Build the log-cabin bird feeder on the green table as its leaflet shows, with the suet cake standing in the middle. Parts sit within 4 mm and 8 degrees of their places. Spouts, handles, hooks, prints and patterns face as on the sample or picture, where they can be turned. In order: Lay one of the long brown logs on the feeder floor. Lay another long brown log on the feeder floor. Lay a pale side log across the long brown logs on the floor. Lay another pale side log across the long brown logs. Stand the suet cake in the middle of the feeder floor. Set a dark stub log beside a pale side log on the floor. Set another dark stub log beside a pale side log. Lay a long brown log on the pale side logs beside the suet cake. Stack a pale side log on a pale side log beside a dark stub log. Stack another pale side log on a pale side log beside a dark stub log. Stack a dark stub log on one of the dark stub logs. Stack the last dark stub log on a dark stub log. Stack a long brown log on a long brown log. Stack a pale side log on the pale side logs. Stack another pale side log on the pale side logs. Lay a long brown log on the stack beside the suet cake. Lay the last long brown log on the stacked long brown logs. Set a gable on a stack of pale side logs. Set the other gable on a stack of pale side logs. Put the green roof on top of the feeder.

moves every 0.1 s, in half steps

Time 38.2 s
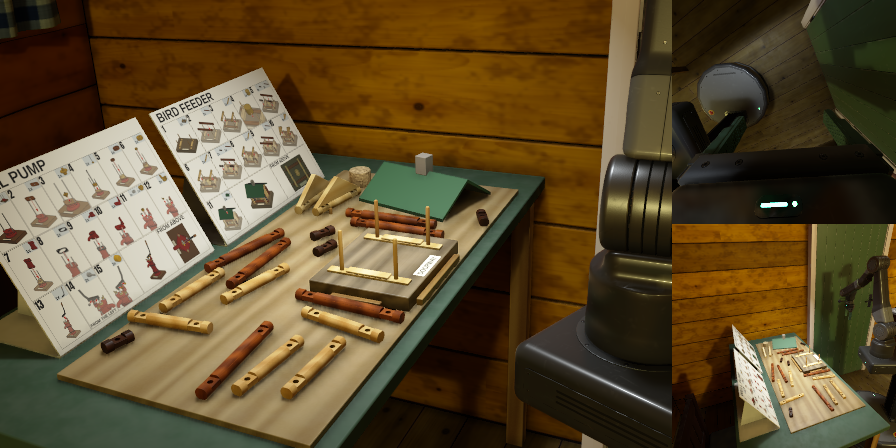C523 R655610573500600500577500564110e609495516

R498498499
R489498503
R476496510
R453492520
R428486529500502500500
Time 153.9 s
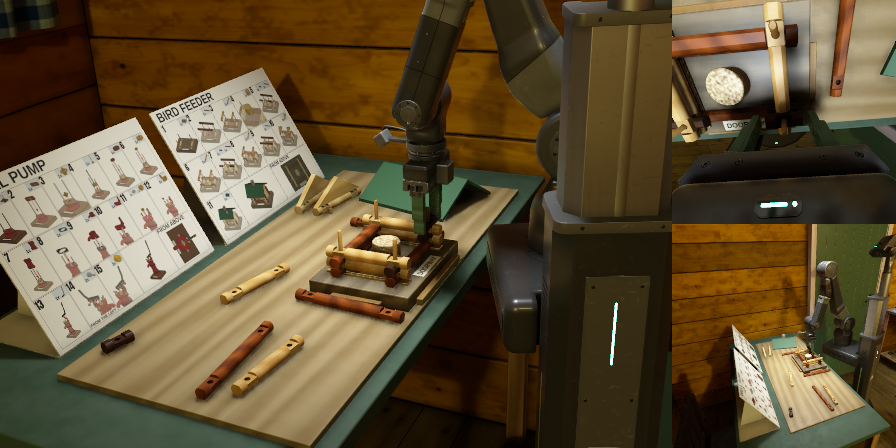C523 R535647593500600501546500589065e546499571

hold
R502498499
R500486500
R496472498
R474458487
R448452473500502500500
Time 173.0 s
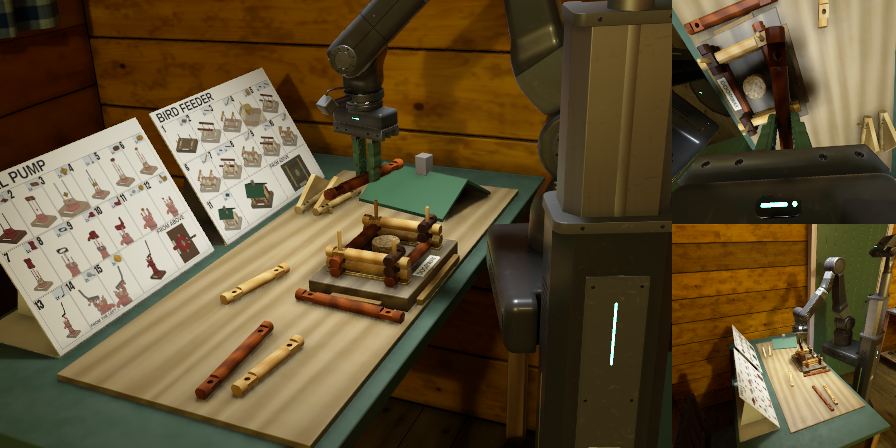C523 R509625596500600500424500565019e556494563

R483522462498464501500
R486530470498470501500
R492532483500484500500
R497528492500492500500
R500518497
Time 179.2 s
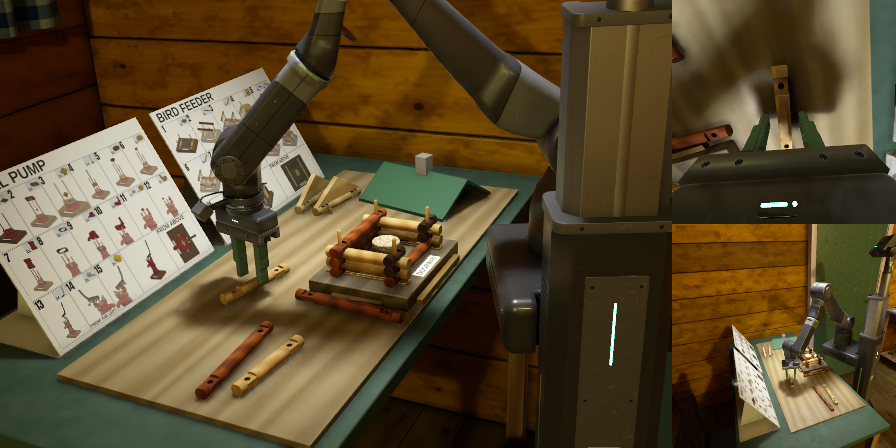C523 R456660574500600500425500566040e508525555

R503522500
R503514500
R503508500
hold
hold
hold
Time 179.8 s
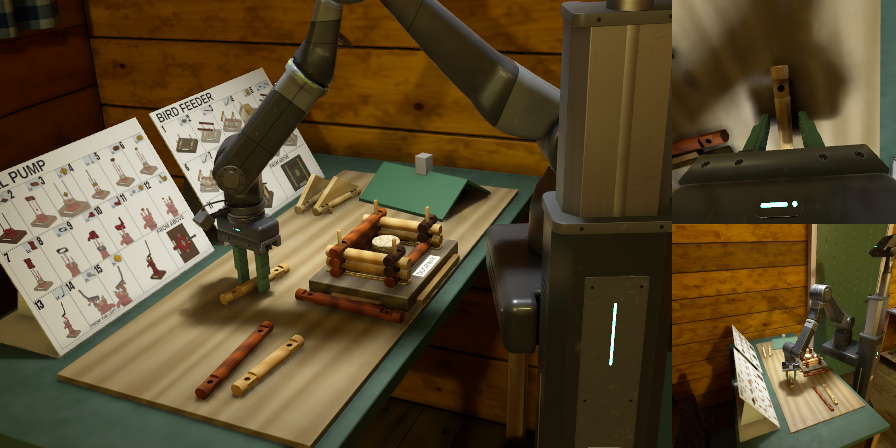C523 R456663574500600500425500566040e506528556

R501498502500502500476
hold
hold
hold
hold
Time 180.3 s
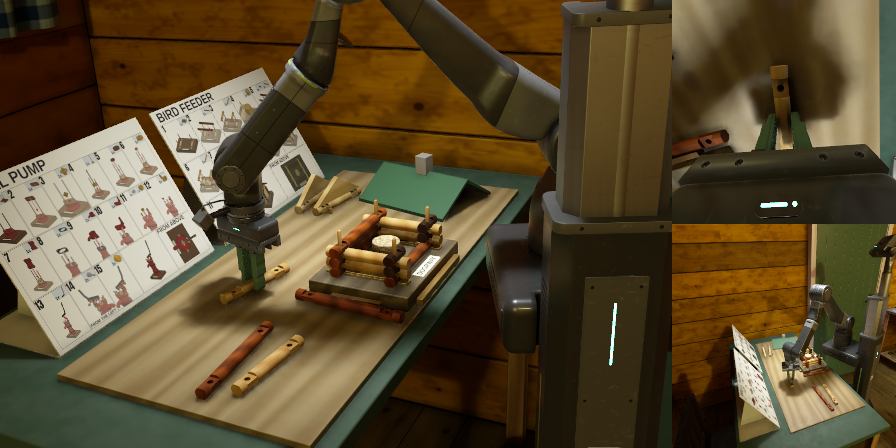C523 R456663574500600500425500567019e506528556

hold
R503490500
R503478500500500500496
R511458504500504500500
R526438510500512500500
R538432516498522501500
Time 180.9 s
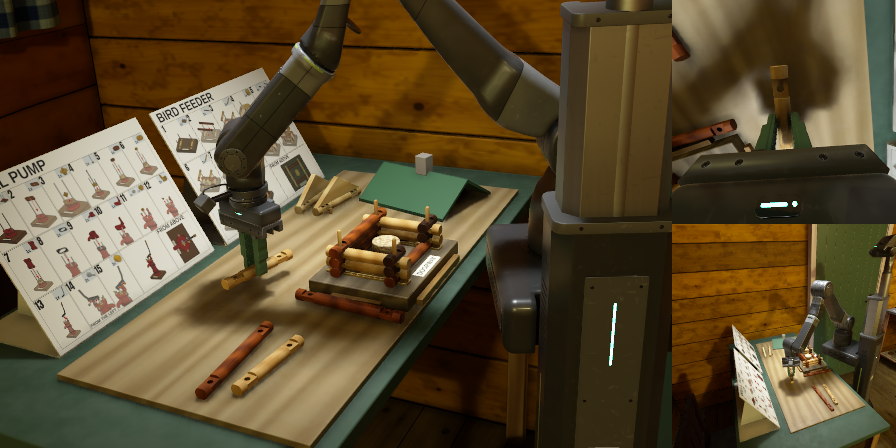C523 R459654575500600500428500570019e512521556

R548442518500530500500
R552452520499536498500
R555456520499538498500
R556460522500536500500
R559462522500536500500
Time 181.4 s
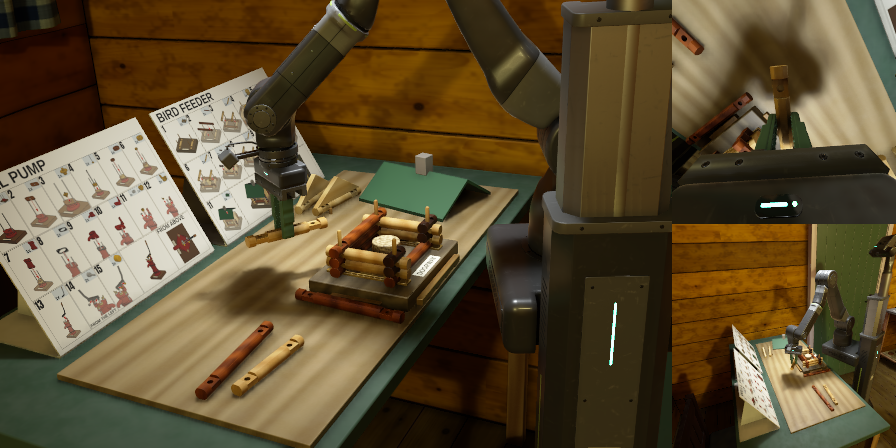C523 R473641580500600500455500589019e526509559

R560466524500536500500
R560468524502536499500
R561470523502536499500
R564472523500536500500
R564476526500536500500
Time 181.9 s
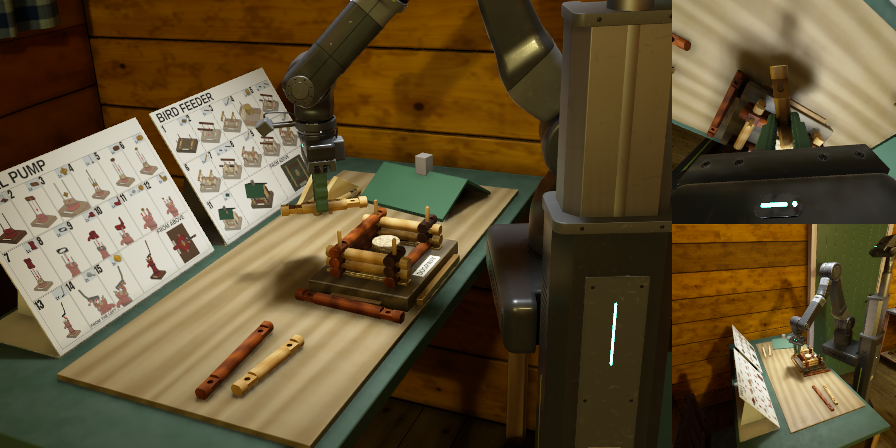C523 R490632587499600500488500599019e541500561

R564478526499536498500
R566480524499538498500
R566482524500538500500
R566488524500536500500
R567492526502536499500
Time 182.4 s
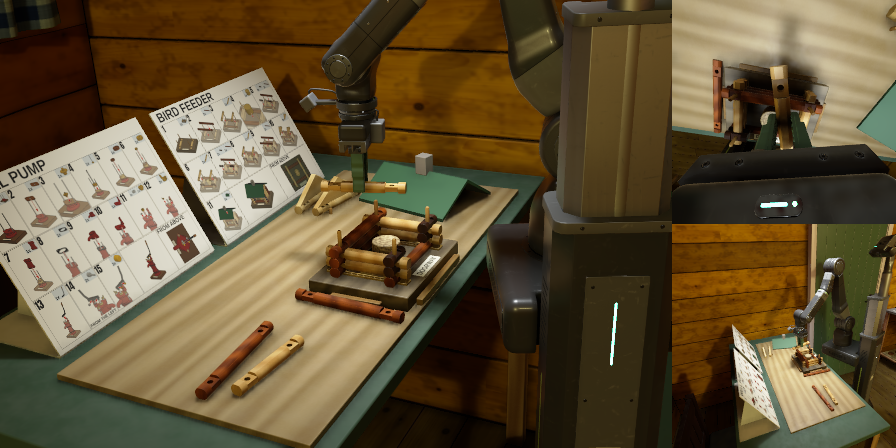C523 R507627594500600499524501597019e554495563

R566502524502534499500
R564512523500528500500
R552522520500520500500
R533528512500510500500
R515524506502504499500
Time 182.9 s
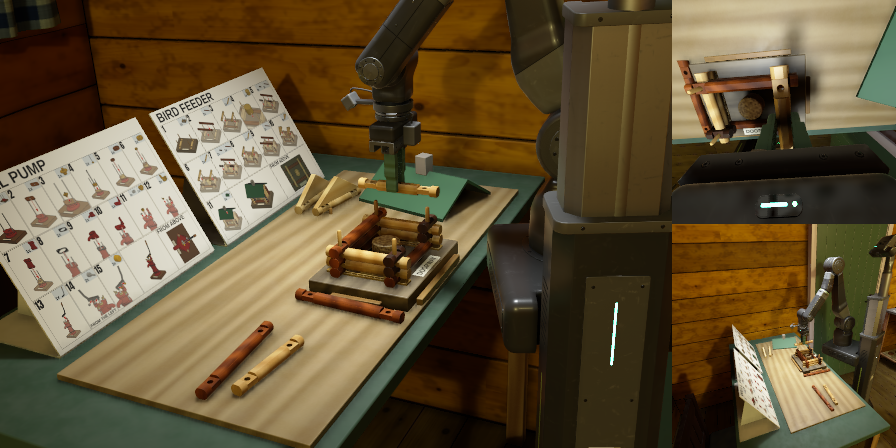C523 R522631599500600500546500589019e557494566

R507516502
R503508500500500500500
hold
hold
R502506499
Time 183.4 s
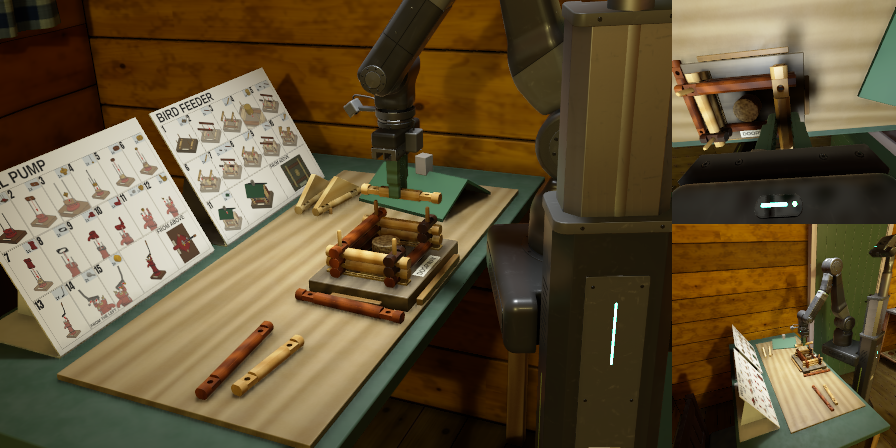C523 R522634600500600500546500589019e555495567

R503514498
R503518498
R502520499
R502524499
R501528502
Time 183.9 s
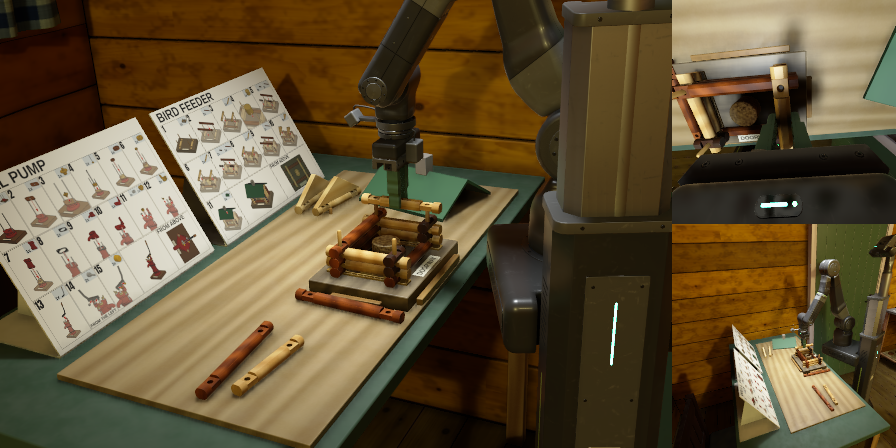C523 R523639599500600500546500589019e550497570

R501526502
R503522500
R502514499
R502508499
hold
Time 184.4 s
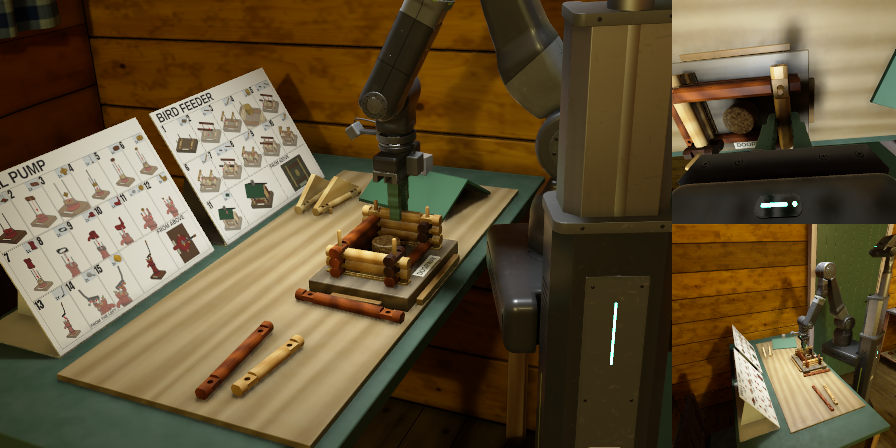C523 R523644599500600500546500589019e544500572

hold
R503502500500500500521
hold
hold
hold
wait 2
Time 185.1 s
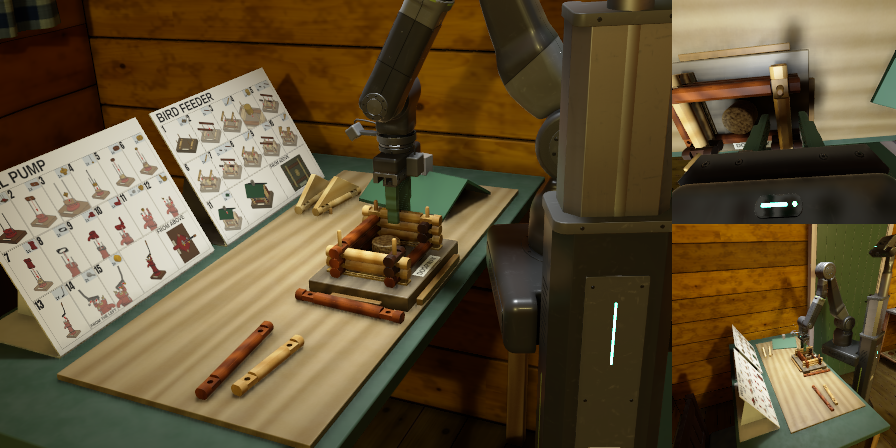C523 R523645599500600500546500589040e544500572

R500490500
R499476498
R492458483500498500500
R478444459500492500500
R466446438500482500500
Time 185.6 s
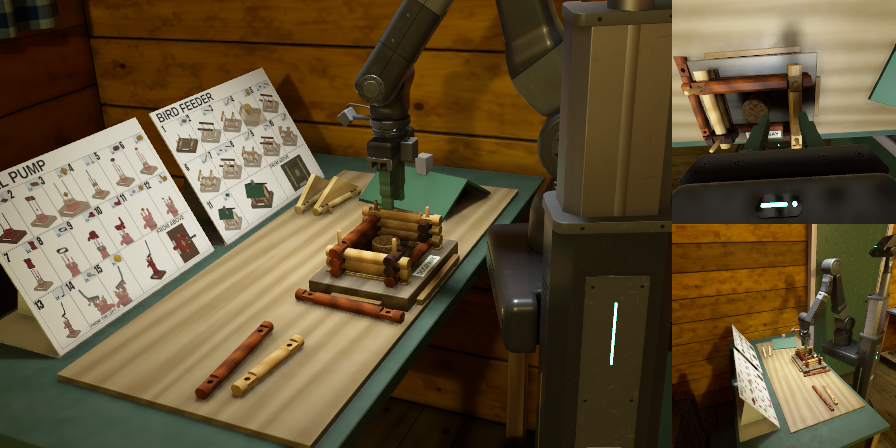C523 R519635593500600500542500591040e552496566

R459460426500470500500
R455472424498464501500
R453480422498462501500
R453484422498462501500
R455488421499462498500
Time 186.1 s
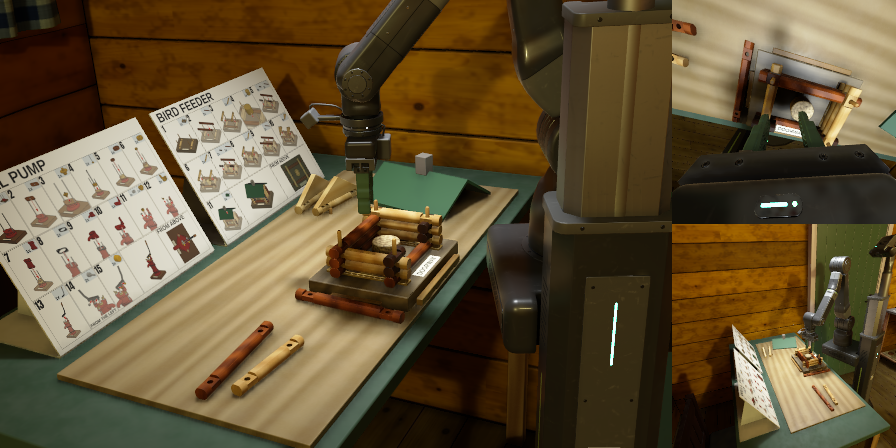C523 R506628572500600501509499600040e556493554

R455492421500462500500
R455496421498462501500
R453500422497462500500
R453502422497462500500
R453504422498462501500
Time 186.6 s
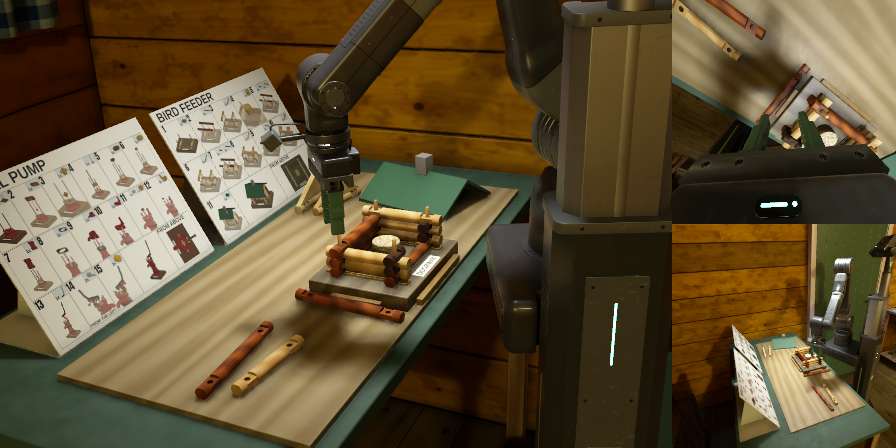C523 R492628550500600500472500596040e550496545

R455508421498462501500
R455512421498462501500
R453514422498462501500
R455518424498462501500
R456522425500464500500
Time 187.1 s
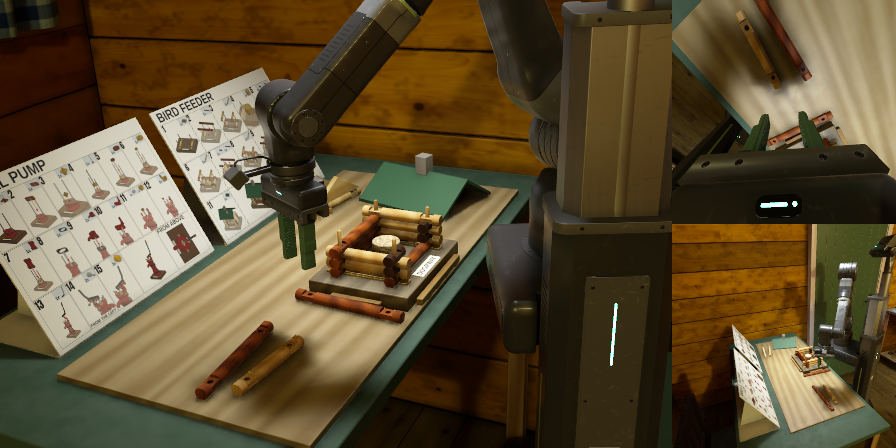C523 R479632527500600500440500580040e540502534

R458528428500464500500
R458536431498462501500
R462546436498466501500
R468556444498472501500
R476556460498480501500
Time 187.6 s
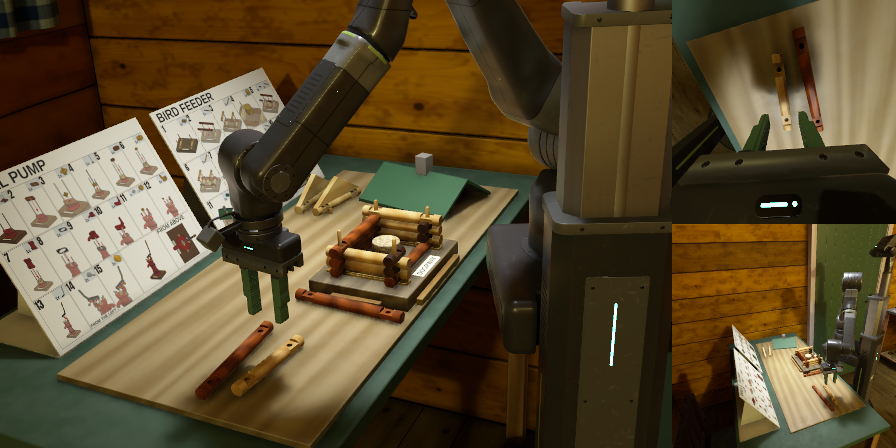C523 R469645510500600500418500557040e527513521

R487548477498490501500
R495534491
R500522497
R500512500
R501504502500500500500
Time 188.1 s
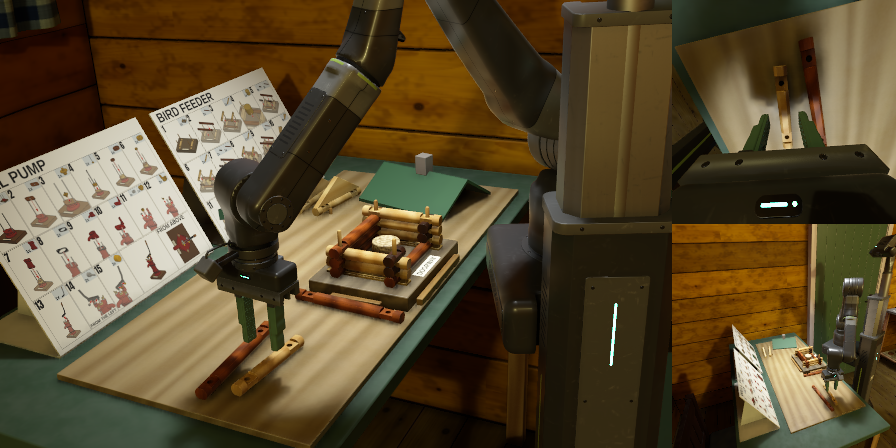C523 R467652507500600500417500555040e522519517

hold
hold
R502510503
R502522503
R502530503
R502534503
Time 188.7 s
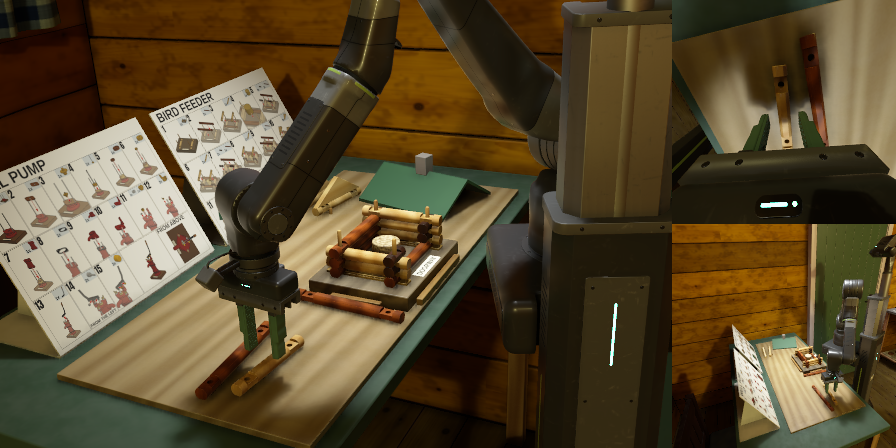C523 R467657507500600500416500555040e520522516

R502532503
R501522502
R501512502
R503506500
hold
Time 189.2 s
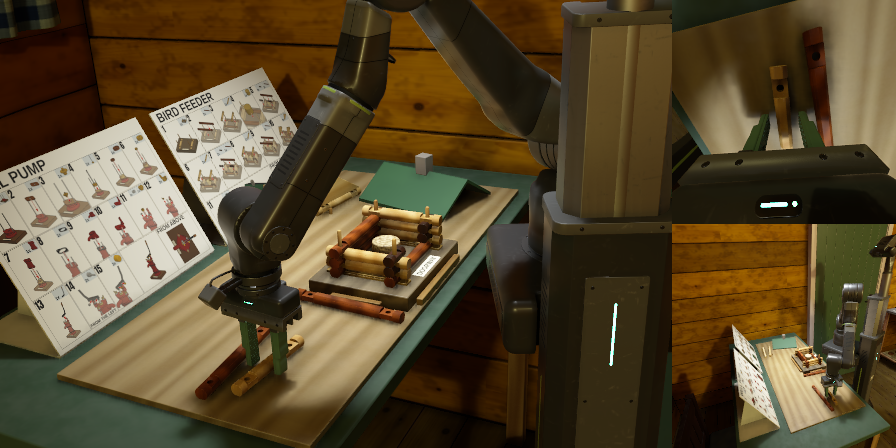C523 R467663508500600500416500555040e517526515

R501500502
hold
hold
R501498502500498500476
hold
hold
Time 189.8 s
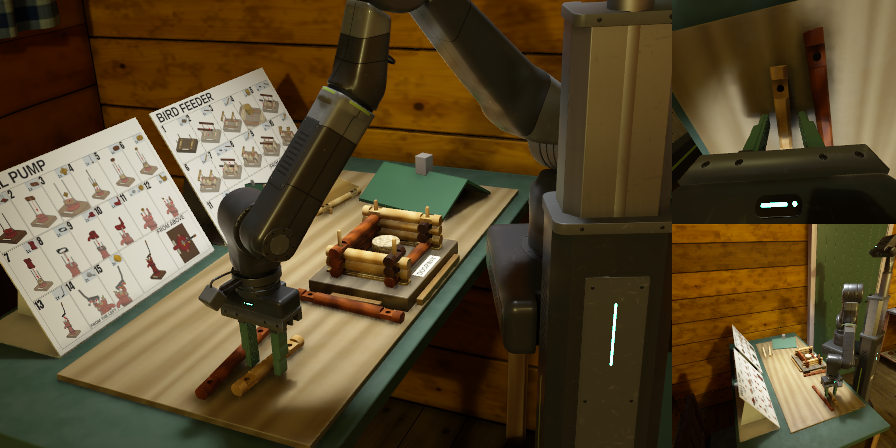C523 R467663508500600500416500554040e516526514

hold
hold
hold
R503496500
R503484500500500500496
R504468505500502500500
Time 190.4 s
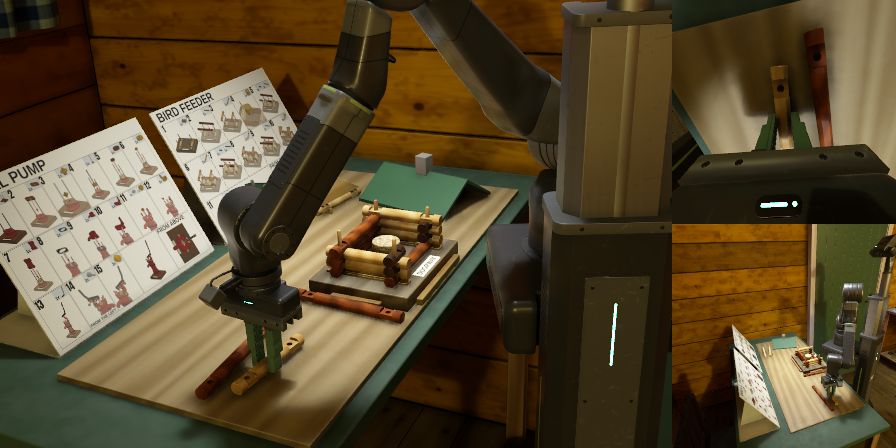C523 R467662507500600500416500554019e517525515

R511448517498510501500
R518436529498518501500
R523438535500528500500
R526450538502534499500
R528458542502536499500
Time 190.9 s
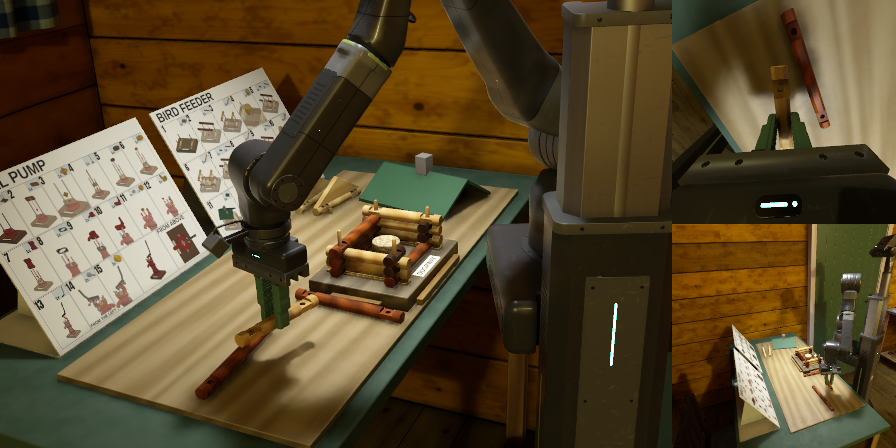C523 R472647515500600500429500570019e526513522

R531460545500536500500
R532464546500536500500
R532466546500536500500
R531468549500536500500
R533470548500536500500
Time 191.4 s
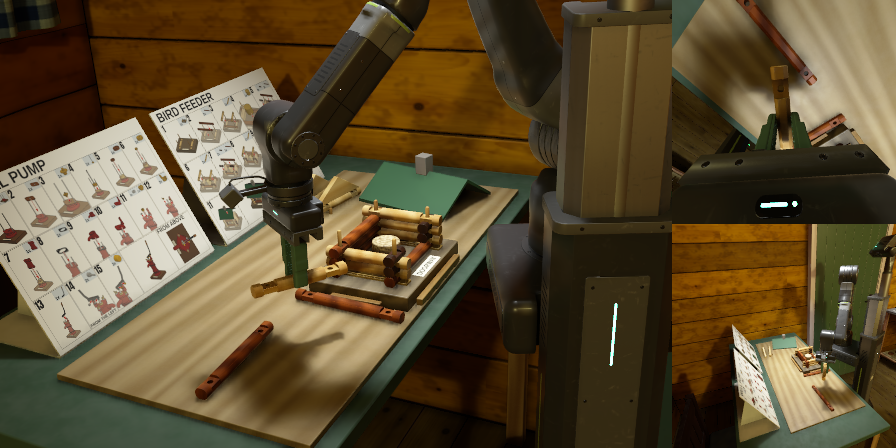C523 R480637527500600500457500590019e536504531

R534472549500536500500
R533474551500536500500
R533476551500536500500
R534478552502536499500
R535480554502536499500
